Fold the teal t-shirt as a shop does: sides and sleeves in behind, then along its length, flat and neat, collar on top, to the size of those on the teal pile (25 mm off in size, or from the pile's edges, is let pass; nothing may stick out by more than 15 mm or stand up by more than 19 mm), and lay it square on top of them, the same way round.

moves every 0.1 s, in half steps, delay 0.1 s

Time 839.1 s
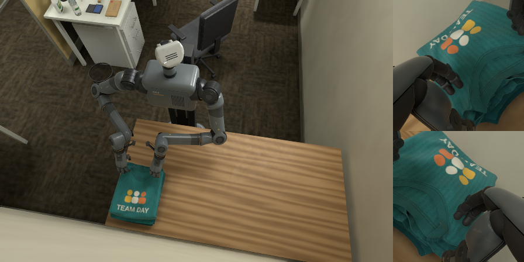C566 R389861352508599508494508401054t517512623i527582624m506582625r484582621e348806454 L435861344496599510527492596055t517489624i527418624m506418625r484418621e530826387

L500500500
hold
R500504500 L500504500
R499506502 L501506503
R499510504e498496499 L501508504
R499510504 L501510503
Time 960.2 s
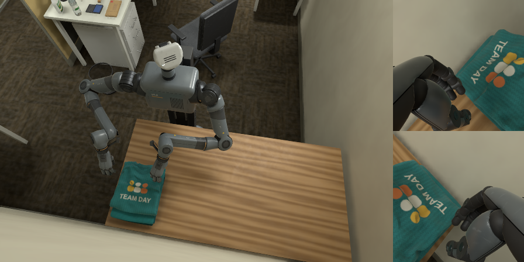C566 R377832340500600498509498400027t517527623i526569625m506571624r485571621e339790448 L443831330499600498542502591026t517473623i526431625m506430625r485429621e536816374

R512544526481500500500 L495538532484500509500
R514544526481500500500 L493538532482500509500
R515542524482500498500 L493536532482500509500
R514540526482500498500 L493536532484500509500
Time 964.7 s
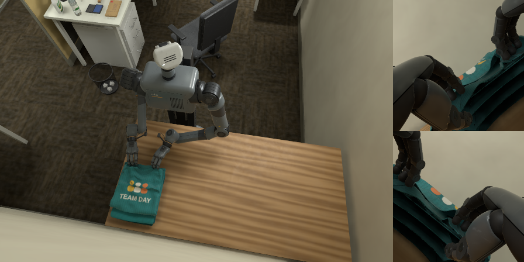C566 R396875360506571429506429430031t517523624i526571625m506570624r485571621e403818486 L431875354470571436530570564031t517476624i526429625m506429625r485429621e536829400

hold
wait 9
R501500503
R502500507
R501500509
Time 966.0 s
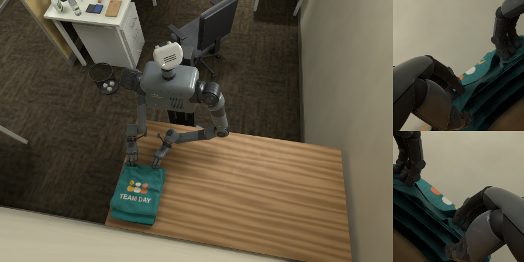C566 R396875360506571429506429430031t517523624i526571625m506570624r485571621e403818486 L431875354470571436530570564031t517476624i526429625m506429625r485429621e536829399

R501500509502498501500
R501500509
R500500511500500500500
R500500511
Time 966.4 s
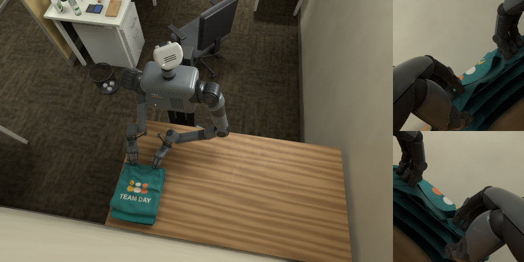C566 R396875362507571430507430429031t517523624i526571625m506570624r485571621e402817488 L431875354470571436530570564031t517476624i526429625m506429625r485429621e536829399

R499500508
R499500508
R500500506
R501500504
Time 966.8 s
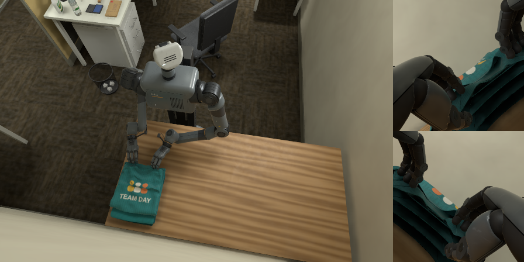C566 R396875364506571430507430429031t517523624i526571625m506570624r485571621e403816489 L431875354470571436530570564031t517476624i526429625m506429625r485429621e536829399

hold
hold
hold
hold
R500498500496500499500t500495500i500505500m500505500r500505500 L500498500495500502500t500505499i500496500m500495499r500496500
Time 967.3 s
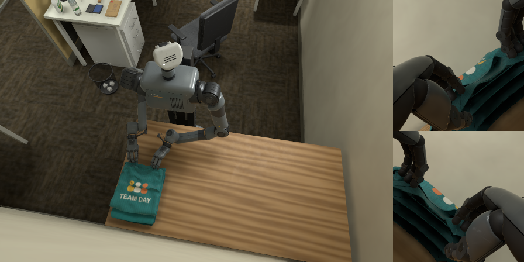C566 R396875365506571430507430429031t517523624i526571625m506570624r485571621e403815489 L431875354470571436530570564031t517476624i526429625m506429625r485429621e536829399

R499494502488500498500 L501496504489500507500t500506499i500495500r500495500
R499494502482500498500 L501494504485500507500t500505500m500496500
R499494502481500500500 L501494503482500509500
R500496500484500498500 L499496502485500507500
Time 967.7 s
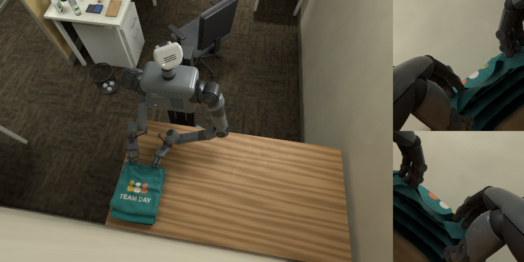C566 R396874365507564423506423436041t517519624i526576625m506575624r485576621e404816489 L431874355467564430527577558041t517482623i526425625m506425624r485425621e535829399

R501498496484500498500 L499498502487500506500
R500500494487500500500 L500500500490500505500
R499500491 L501500498
R500500489 L501500496
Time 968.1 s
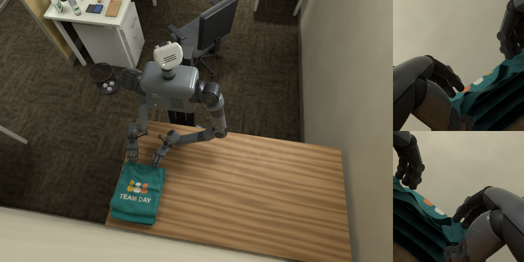C566 R396873364508556417506417445041t517518624i526576625m506575624r485576621e405818486 L431873355465556425523583550042t517482624i526424625m506424625r485424621e533829398

R500502487 L500500494
R500500487 L500500494
R500500489 L500500494
R500500489 L500500494
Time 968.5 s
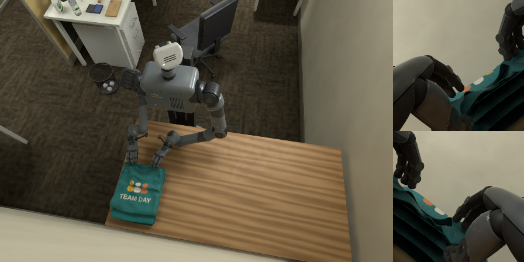C566 R396873361508556417505417445041t517518624i526576625m506575624r485576621e405819485 L431873354465556425524583551042t517483624i526424625m506424625r485424621e533829398

R500500489 L500500494
R500500487e489504494 L500500494
R500500487e485504495 L499500491
R499500491e491502497
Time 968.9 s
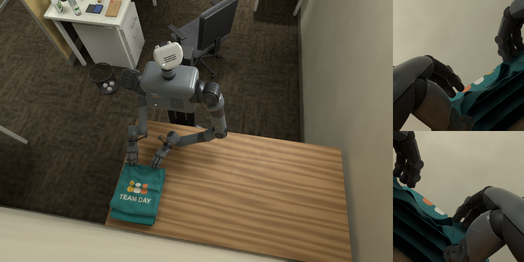C566 R396873359508556417505417444041t517518624i526576625m506575624r485576621e403820483 L431873352465556425524583551042t517483624i526424625m506424625r485424621e533829397

R498500493 L499500497t499499500
hold
hold
hold
Lt501500500
hold
hold
Rt500500499
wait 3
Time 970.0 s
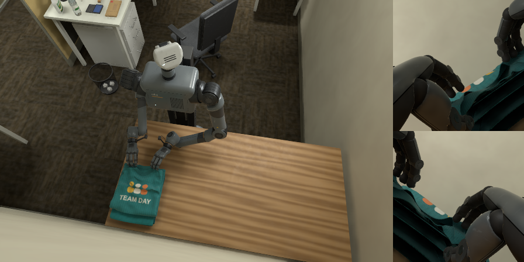C566 R396873357508556417505417444042t517517623i526576625m506575624r485576621e402821483 L430873352465556425524583551042t517482624i526424625m506424625r485424621e533829397

hold
hold
Rt500500501
hold
hold
Rt500501500
Rt500501500
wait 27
Rt500501499
hold
hold
Rt500501500
hold
hold
hold
hold
hold
Rt500501501
hold
hold
hold
hold
hold
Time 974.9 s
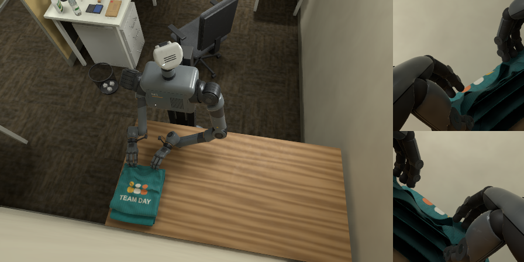C566 R396873358508556417505417444041t517518624i526576625m506575624r485576621e402821483 L430873352465556425524583551042t517482624i526424625m506424625r485424621e533829397

hold
hold
Rt500501499
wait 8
Rt500500501i500497500m500497500r500497500 Lt500496500i500503500m500504500r500503500
R499498502501502498500i500495500m500495500r500495500 L499498502t500495500i500505500m500505500r500505500
R499496502 L499496502t500494500m500505500
Ri500495500m500495500r500495500 Lt499500500i500505500m500505500r500505500
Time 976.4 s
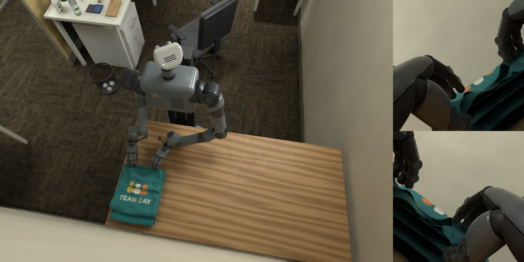C566 R396873358507556417504417444038t517517624i526572625m506572624r485572621e403821483 L430873352465556425524583551035t517479624i526428625m506428625r485428621e533829397

R500498500t500500499i500495500m500496500r500495500 L501498498t500502500i500505500m500505500r500505500
R498498499i500495500m500496500r500495500 Li500505500m500505500r500505500
Ri500495500m500496500r500495500 Li500505500m500505500r500505500
R499500502i500495500m500496500r500495500 L502500501i500505500m500505500r500505500
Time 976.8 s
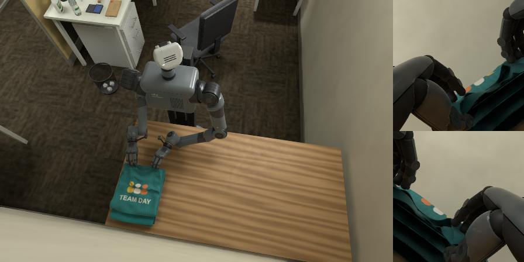C566 R396872358507556417504417444033t517518623i525566625m506567624r486566621e403820483 L430872352465556425524583551030t517480624i525434625m506434625r486434621e533829397

Ri500495500m500496500r500495500 L503502503i500505500m500505500r500505500
R501504504i500495500m500495500r500495500 L502504505i500505500m500505500r500505500
R499504504i500495500m500495500r500495500 Li500505500m500506500r500505500
R499504504i500495500m500495500r500495500 L501502503i500505500m500506500r500505500
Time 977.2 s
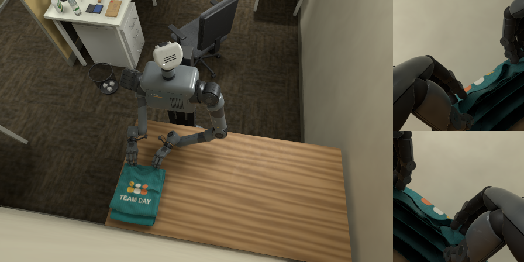C566 R396873358507556417504417444027t517517623i525560625m506561624r486560621e403820483 L431873352465556425524583551024t517480624i525440625m506441625r486440621e533829397

R499504504i500495500m500495500r500495500 L501504504i499505500m500506500r500505500
R501504504i499495500m500495500r500495500 L502506505i499505500m500506500r500505500
R500504506i499494500m500495500r500495500 L502504505i499506500m500506500r500505500
R500504506i499494500m500495500r500495500 L502504505i499506499m500506499r500505500
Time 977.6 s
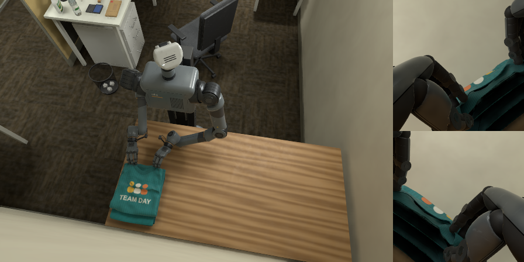C566 R396873359507556417504417444022t517517623i524554625m506555625r487554621e403820483 L431874353465556425524583551017t517480624i524446625m506448625r487446621e533829398

R501504503i499494499m500495500r501494500 Lt500493499m500502499r501506500
Rm500494500 Lt501480497i499507497m500504498
Rt500511500i500496499m500498499 Lt502469492i499512495m500507496
R500502500t502524496i499490496m500495497 Lt503466487i499516492m500510494
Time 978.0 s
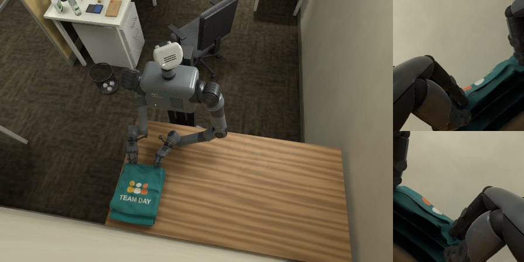C566 R396874360507556417504417444015t517518623i524548624m506551626r487549622e403820484 L431874354465556425524583550000t518469623i523454623m506452624r487452621e533829398

Rt503535490i499483492m500490494 Li499515492m500510495
Rt503531488i499485492m500488495 Lt504475489i499516492
Rt503529488i499485492m500489495 Lt504475489
Lt504474488
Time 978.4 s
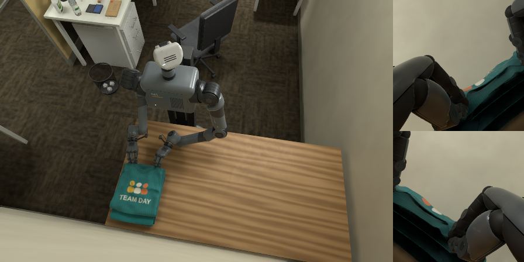C566 R396874360507556417504417444000t516536621i523542622m506546624r487548622e403820484 L431874354465556425524583550000t517463622i523455623m506453624r487453621e533829398

Rt504525490 Lt504473488
hold
Rt505525489 Li499517491
hold
hold
Rt505525489
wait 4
R499500502 L499498502500498500500
R501498504 L500496506
R501496509499500502500 L501494509
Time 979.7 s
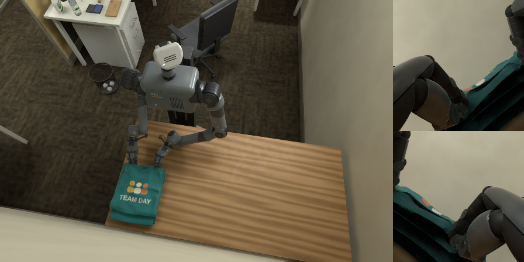C566 R396874360507556417504417444000t515537621i523544622m506546624r487548621e403820484 L432874354465556425523583551000t517463622i523455623m506453624r487453621e533829398

R502494511 L502494511
R502492511 L502494511
R502494507 L503496510
R501498504
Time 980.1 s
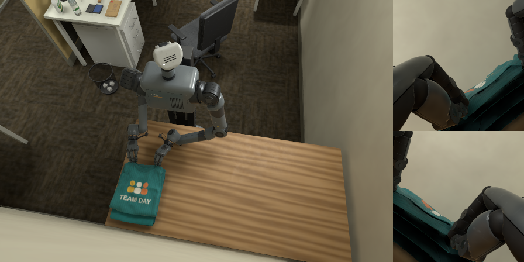C566 R396873362507556417505417444000t515537621i523544622m506546624r487548621e403818486 L432873356465556425523583551000t517463622i523455623m506453624r487453621e534830399

hold
R500500500
hold
hold
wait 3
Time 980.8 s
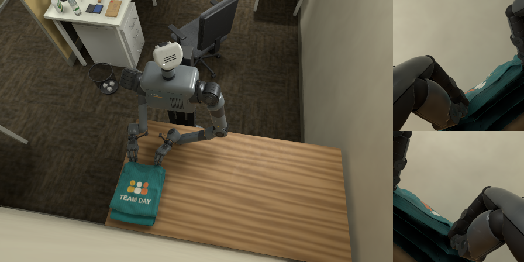C566 R396872363507556417505417444000t515537621i523544622m506546624r487548621e403818486 L432873357465556425523583551000t517463622i523455623m506453624r487453621e534830400

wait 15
R500496500504498501500 L499496502503500499500
R499494502506498500500 L499494502506500496500
R501490504511500500500 L501490503510500495500
R502486505516500502500 L501486503515500495500
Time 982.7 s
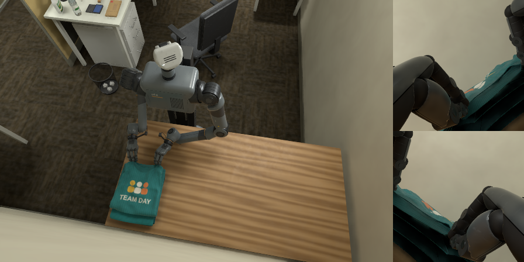C566 R396872363508559419506419442000t515537621i523544622m506546624r487548621e403817487 L432872357467559426525581553000t517463622i523455623m506453624r487453621e535829400

R502482505518500502500 L501482503518500491500
R500484506521500501500 L501482504518502491500
R501486504521500501500 L501486504518502491500
R501488503521500501500 L499488502518500491500
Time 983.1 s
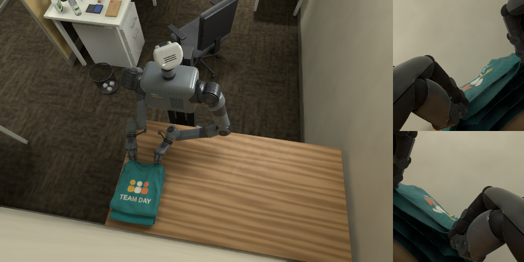C566 R396869365507570429506429430000t515537621i523544623m506547624r487548621e402813491 L432869358470570435529572563000t517463622i523455623m506453624r487453621e539829402

R501488503521500501500 L499488502519500490500e507498505
R501490503520500503500 L500490500519500490500e506498502
R501492503518500502500 L500492500518500491500e503500503
R499494502516500502500 L500494500515500493500
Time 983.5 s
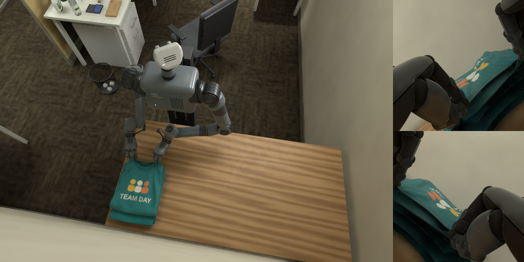C566 R397867365505580440507440420000t515537621i523544623m506547624r487548621e398811494 L432867359475580446534560573000t517463622i523455623m506453625r487453621e541828403

R499496502513500500500 L500496500512500496500
R500496500508500501500 L500496500507500498500
L500498500
hold
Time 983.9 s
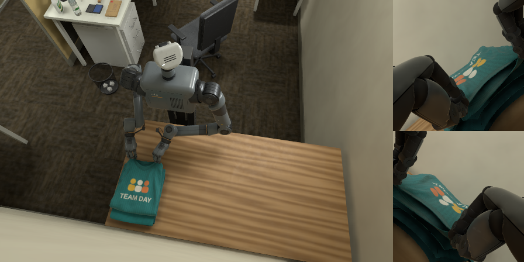C566 R396866366505585447508447415000t515538621i523544623m506547624r487548621e395810494 L432866359477585452536553577000t517463622i523455623m506453625r487453621e541828404

hold
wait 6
L500500500501500498500
hold
hold
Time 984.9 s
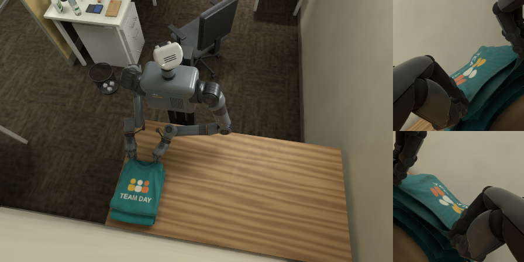C566 R396866366505585447508447415000t515538621i523544623m506547624r487548621e395810494 L432866359478585452536553577000t517463622i523455623m506453625r487453621e541829404

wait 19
R499502502 L501502503
R500504506 L502504505
R501508509 L503508510500498500500
R501510509 L505510510
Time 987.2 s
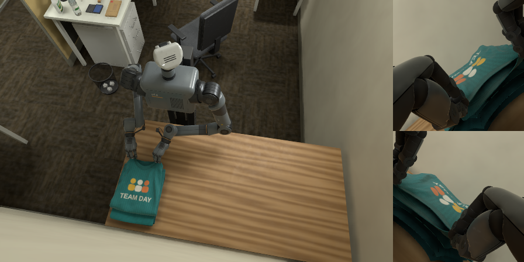C566 R396867367505585447508447415000t515538621i523544623m506547624r487548621e395809494 L433867359478585452536553577000t517463622i523455623m506453625r487453621e541829404

R501512509 L503512510
R501512509 L502514507
R501512504 L501512504
R501508503 L501508503
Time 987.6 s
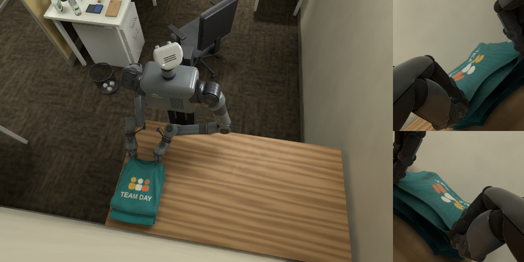C566 R397869368505585447508447415000t515538621i523544623m506547624r487548621e396809495 L433870361478585452535553577000t517463622i523455623m506453625r487453621e541829405

L500504500
hold
L500500500
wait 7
Li499516491
R499502502502500501500t504517493i500495497m500498497r500505500 Lt503481492i500506497m500503497r500494501
R500500506504500499500t502499500i501513503m500513500r499513501 L501498504503502499500t501499499i501490501m500489500r499487501
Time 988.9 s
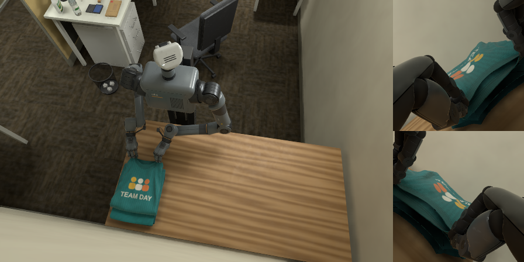C566 R397870369505585447508447415000t515538621i523544623m506547624r487548621e397809495 L433871361478585452535553577000t517463622i523455623m506453625r487453621e540829405

R501498509504500499500t501485502i502521502m500524500r498522501 L502498507505502498500t500514502i502479502m500478500r498478500
R501496509506500500500t501481503i502522502m500521501r498517500 L505496510507500498500t500519502i502479501m500482500r499484499
R500494511508500501500i502516500m500515500r499508499 L505494510507500498500i502483500m500486500r499492499
R499494510508500501500i501510500m500505500r499506499 L505494510506500496500m500493500r499494500
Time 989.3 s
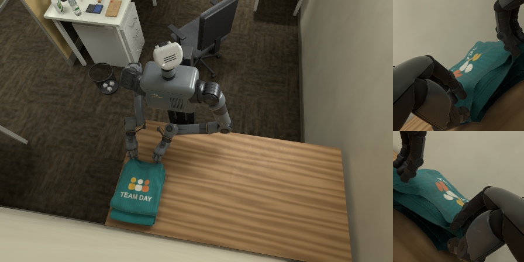C566 R397870370505587451508450414022t517527623i525563625m506568624r486567622e395808496 L434870363479587455537550579021t517472623i525436625m506434624r486433621e541829406

R497492508506500500500t500498500 L504492508506500496500t500502500
R498492506506500500500i500502500 L504492508508500496500
R501490504508500501500r500501500 L504490506508500496500
R501490504508500501500 L504490506508500496500
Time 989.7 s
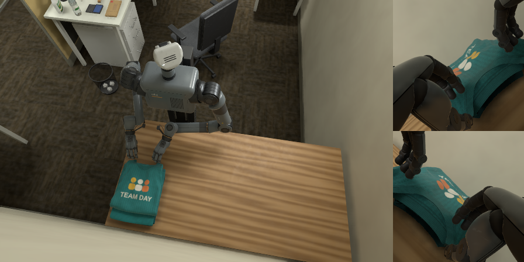C566 R396869372505589455508455411036t517521623i526573625m506573624r485573621e393806497 L435869365481590460538545581035t517480623i526428624m506427624r485428621e542829407

R499490504508500501500 L502488505507500498500
R497490503506500502500 L503488503505500498500
R497490501506500502500 L502490501505500498500
R500492500 L502494501
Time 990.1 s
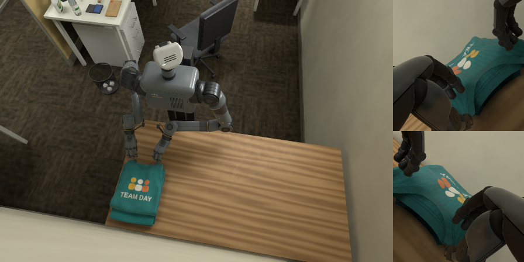C566 R396867373504592460508460409036t517521623i526573625m506573624r485573621e390804497 L435866366483592464539540583035t517480623i526428624m506427624r485427621e542829408

R500494500503500499500 L500494500503500499500
hold
hold
hold
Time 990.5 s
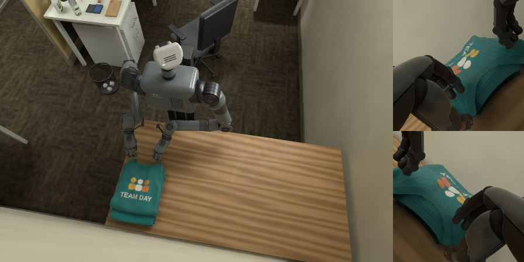C566 R396865373504593463508462408036t517520623i526573625m506573624r485573621e388803497 L436865366484593466539537584035t517479623i526428624m506427624r485427621e542829408

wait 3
R499498496502500501500t500501500i500499500m500499500r500499500 L501496498t500498500r500501500
R496494492504500501500 L500492494503500499500t500494500i500502500m500501500
R495486485508500501500 L503486486508500496500t500498500i500501500
R491480478512500502500 L503478480510500495500t500495500i500503500m500502500e495500483
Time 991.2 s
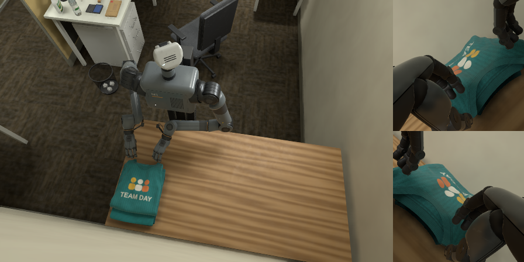C566 R396865373503593464508464407035t517521623i526572625m506572624r485572621e387804497 L436865366485593467539536584033t517477623i526428624m506428624r485428621e542829408

R488474468516500503500 L504472472513500494500t500502500i500499500m500501500e491500478
R485472463518500502500 L504468465513498492500m500499500e487500476
R483470458516500502500 L505466462513500492500m500499500
R481470457516500502500 L505468462513500492500
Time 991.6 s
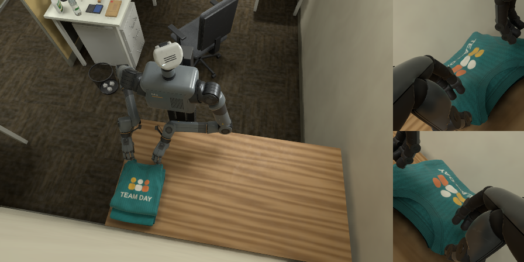C566 R393860367502597474509474404034t517521623i526572625m506572624r485572621e376807489 L437859360489596476540527588031t517476623i526429624m506429624r485428621e541829404

R482470455515500501500 L505470457513500494500
R483474454512500502500 L503472455512500496500
R481478451512500502500 L504474453510500495500
R481478451510500501500 L506476453508500494500
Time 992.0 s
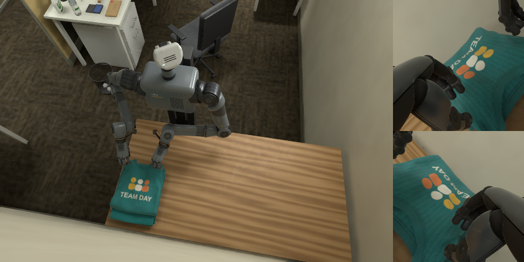C566 R389854358501599485509485402034t517521623i526572625m506572624r485572621e364809475 L438853351493599485541516590033t517478623i526428624m506428624r485428621e538828398

R481476453508500501500 L503476455508500494500
R479476457509500499500 L503476455508500496500e485490463
R480474461510500501500 L505474457508500496500e489488464
R483470464508500501500 L508472460508500496500
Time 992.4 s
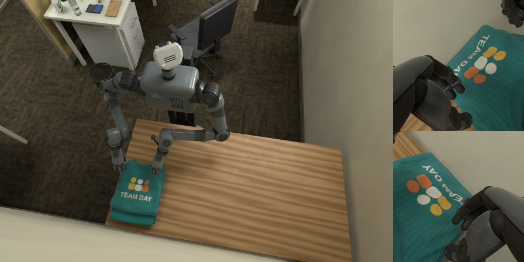C566 R385849348500600493509493401034t517521623i526572625m506572624r485572621e356810461 L439847342497600492542508590033t517478623i526428624m506428624r485428621e534827391

R483466471506500500500 L509470463508500496500
R483464475506500500500 L508468467508500496500
R485460478506500500500 L507464468506500496500
R484456479506500500500 L508460471505500498500
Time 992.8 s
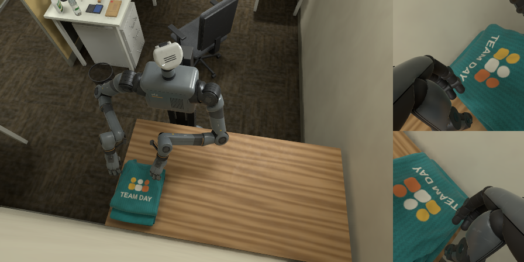C566 R381843341500600499509499400034t517521623i526572625m506572624r485572621e351808450 L440841334499600499542502591033t517478623i526428624m506428624r485428621e531824385

R485454482506500502500 L510458472505500498500
R486454485506500502500 L509460475505500498500
R488458487504500499500 L507464479503500497500
R490464492 L505470485
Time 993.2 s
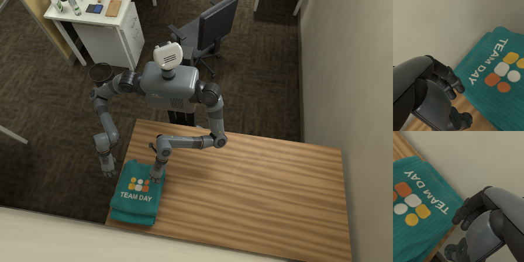C566 R378833337499600503509504400034t517521623i526572625m506572624r485572621e347805443 L442832328501600503542497591033t517478623i526428624m506428624r485428621e528822379

R493474495502500501500 L503478491503500499500
R498484499 L503486497
L503494499
R500498500
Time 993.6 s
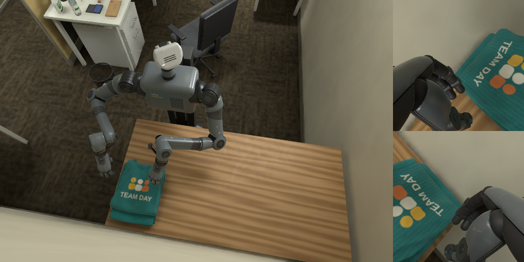C566 R376827336499600505509505401034t517521623i526572625m506572624r485572621e346803439 L443827326502600504542495591033t517478623i526428624m506428624r485428621e526820376

hold
hold
R499500491t500497500i500503500m500503500r500503500 L497500490500498500500t500504500i500497500m500497500r500497500
R501500479502502501500 L493500478501498498500
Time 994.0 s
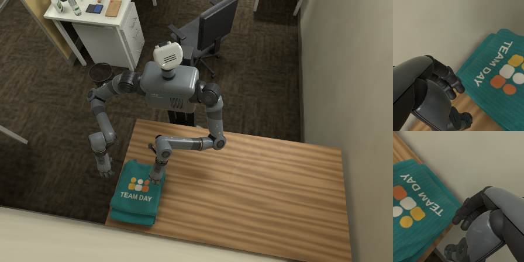C566 R376827336499600505509505401034t517521623i526572625m506572624r485572621e346803439 L443827325502600504542495591033t517478623i526428624m506428624r485428621e526820376

R502500458504504499500t500498500 L484502460503496499500
R502502439504506499500 L478504441505494498500
R503504427504506499500 L473506431505494498500
R502506422504506499500 L473506427504494499500
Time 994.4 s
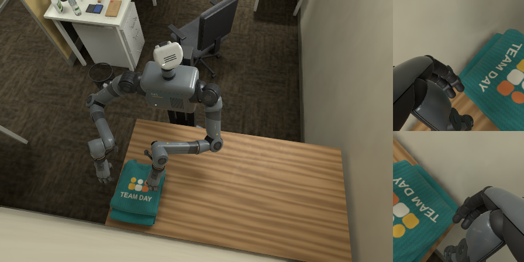C566 R376827326499600508505508400040t517519623i526575625m506575624r485575621e346803430 L440827315504600507539492592040t517481623i526425624m506425624r485425621e522817372

R502506422504506499500 L473506427503494499500e467466463
R501506424503506499500 L473508427503494499500
R501508424502506501500 L475512427503494499500
R501514426502506501500 L474516429503494499500
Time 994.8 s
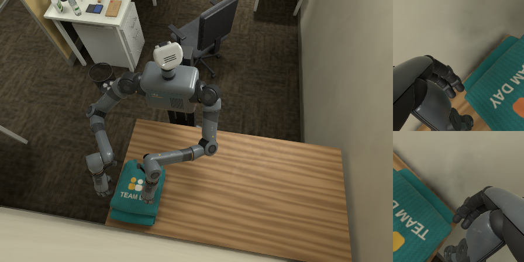C566 R377829309500599512501512401040t517519623i526575625m506575624r485575621e350802413 L434829299504599511534488593040t517481623i526425624m506425624r485425621e513810363

R501516430502506501500 L473518431e470454466
R500518439502504501500 L477518439500496500500e476452466
R501514456500502500500 L486512455500496500500e483464477
R501508473500502500500 L490508473e488478487
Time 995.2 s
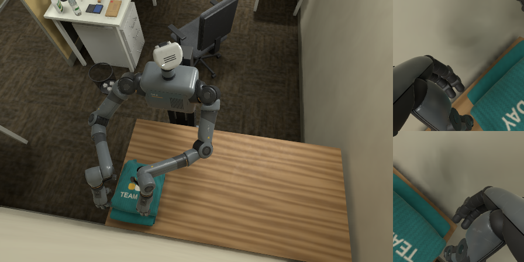C566 R377833295500599515498515401040t517519623i526575625m506575624r485575621e356800399 L429833285505599513531486594040t517481623i526425624m506425624r485425621e506801357

R500502489 Le496490494
hold
hold
hold
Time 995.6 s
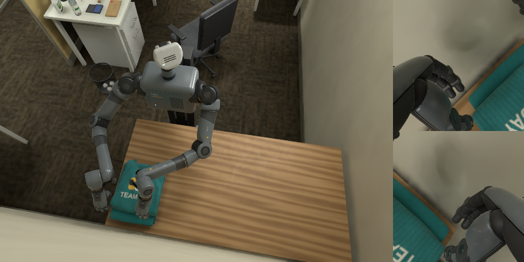C566 R377833292501599514497514401040t517519623i526575625m506575624r485575621e358800395 L428833283505599513530486594040t517481623i526425624m506425624r485425621e504798355

R500502500 L501502498
R500508500e497510501 L501508498e501508498
R502522501e497524501 L500522500e501522498
R502538501e499538502 L499538502e500536500
